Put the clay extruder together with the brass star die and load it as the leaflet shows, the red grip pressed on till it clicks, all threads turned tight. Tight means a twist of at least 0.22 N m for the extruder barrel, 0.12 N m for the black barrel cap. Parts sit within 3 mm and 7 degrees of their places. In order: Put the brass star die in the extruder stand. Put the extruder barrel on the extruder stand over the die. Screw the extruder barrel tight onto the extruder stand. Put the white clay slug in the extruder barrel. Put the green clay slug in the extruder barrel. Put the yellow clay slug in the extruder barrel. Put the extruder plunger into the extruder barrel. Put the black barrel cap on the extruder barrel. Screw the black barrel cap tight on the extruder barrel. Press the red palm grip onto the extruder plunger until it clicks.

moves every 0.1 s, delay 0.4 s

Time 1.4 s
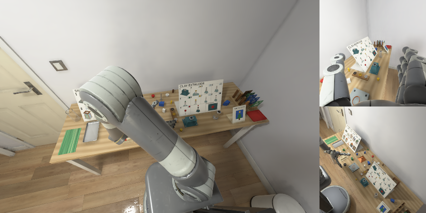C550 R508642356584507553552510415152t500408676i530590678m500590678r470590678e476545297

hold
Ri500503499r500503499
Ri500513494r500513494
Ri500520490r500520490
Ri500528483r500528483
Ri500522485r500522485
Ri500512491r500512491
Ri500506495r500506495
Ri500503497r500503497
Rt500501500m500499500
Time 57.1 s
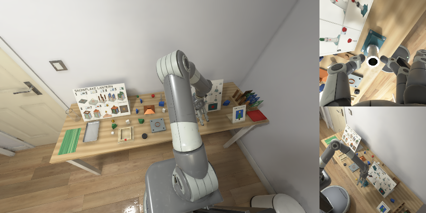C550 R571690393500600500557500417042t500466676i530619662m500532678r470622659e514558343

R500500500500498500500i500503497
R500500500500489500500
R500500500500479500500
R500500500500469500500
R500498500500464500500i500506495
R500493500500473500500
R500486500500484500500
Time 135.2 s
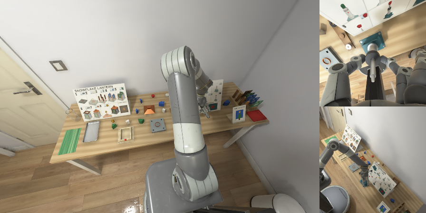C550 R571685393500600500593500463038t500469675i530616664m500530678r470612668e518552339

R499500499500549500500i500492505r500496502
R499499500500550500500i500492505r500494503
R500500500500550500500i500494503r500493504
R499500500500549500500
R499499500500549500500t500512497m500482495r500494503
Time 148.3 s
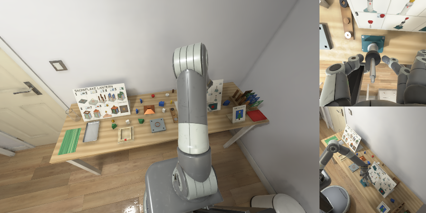C550 R571685393500600500598500520052t500462676i530622660m500537678r470624657e526548337

R500500499500502500500
Rt500505500m500494500
R500500500t500505500m500499500
R499500500500503500500t500505500
R499500500500514500500t500502499m500495498
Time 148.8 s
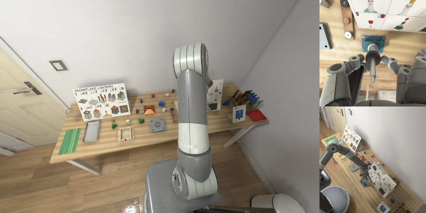C550 R571685394500600500598500520047t500464676i530621660m500534678r470624657e527548337

R500500500500527500500t500505498i500501499m500487496r500496504
R500500500500539500500t500508497i500497502m500480494r500493506
R500500500500548500500t500510497i500494505m500480494r500493506
R500500500500552500500i500493505m500481495r500492506
R499500500500552500500i500495503m500482495r500492506
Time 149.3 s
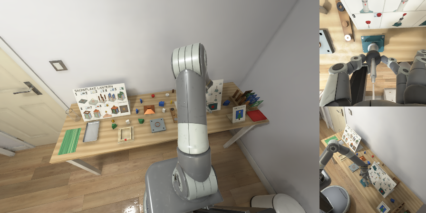C550 R571685393500600500600500504040t500468676i530621661m500532678r470624657e525549337

R499500500500552500500i500496503r500492506
R500500500500551500500i500493504r500492505
R500500500500551500500i500493504r500492505
R499500500500550500500i500496502r500492505
R499500500499549500500i500495502r500492505
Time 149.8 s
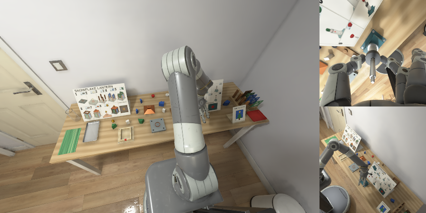C550 R571686393500600500570500429038t500469675i530611668m500530678r470615665e518552339

R500500500499549500500i500495503r500493504
R499500500500549500500
R499500500500550500500i500495502m500483495
R500500500500550500500i500498501
R500500500500549500500
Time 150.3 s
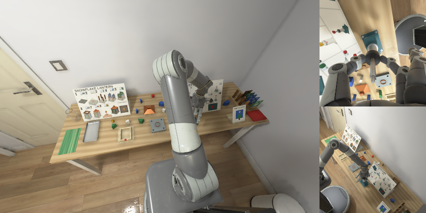C550 R571686393500600500481500402038t500468675i530603672m500529678r470603673e511557342

R500500500500549500500t500511497i500497501r500499500
R500500500500549500500i500498501e489510504
R499500500500549500500
R499500500500550500500i500499500r500497501
R500499500500549500500
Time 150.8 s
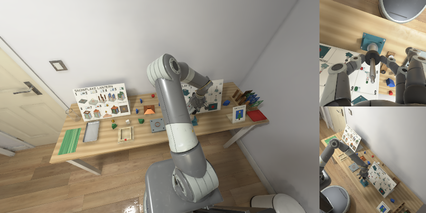C550 R571686393500600500405500468038t500468675i530598675m500529678r470598675e506561343

R500500500500548500500
R500500500500548501500
R499499499500547501500e495507502
R500500500500546500500
R500500500500541500500
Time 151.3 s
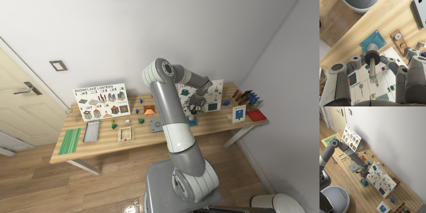C550 R571686393501600500418500558038t500468675i530594676m500529678r470595676e501566345

R502499500500533500500
R502500500500519500500
R501500500500507500500
hold
hold
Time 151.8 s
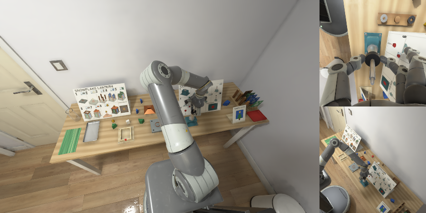C550 R571686393500600500487500599038t500468675i530594676m500529678r470595676e499569346

R501500500
hold
R501500500
hold
R500500500
hold
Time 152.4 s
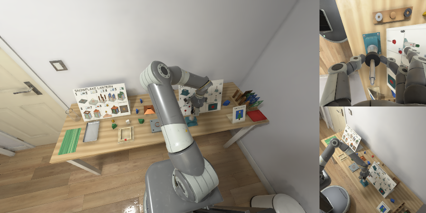C550 R570686393500600500499500600037t500468675i530594676m500529678r470595676e498569346

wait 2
Rm500485496
Rt500505499m500493498
Rt500499500m500500501
Rt500498500m500502500
Rt500497500m500503500
Rt500496500m500503499
Rt500495500i500510495m500505500r500510495
Ri500519489r500517491
Rt500498500i500520488r500517490
Ri500519487m500502500r500516489
Ri500513491r500514489
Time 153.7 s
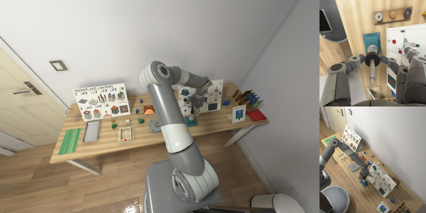C550 R570686394500600500499500600044t500465676i530594676m500532678r470595676e498569345

Ri500508494r500511492
Ri500504497r500507495
hold
Ri500502498r500501499
hold
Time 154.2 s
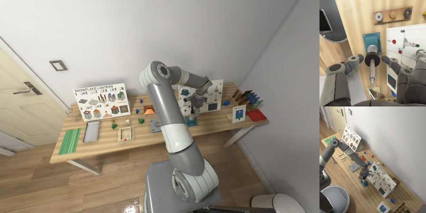C550 R570686394500600500499500600051t500462676i530620661m500536678r470617663e498569345

R501500500500492500500
R503500500500479500500
R503500499500466500500i500503497r500502498e513487497
R501500499500456500500e523475493
R500499500500452500500
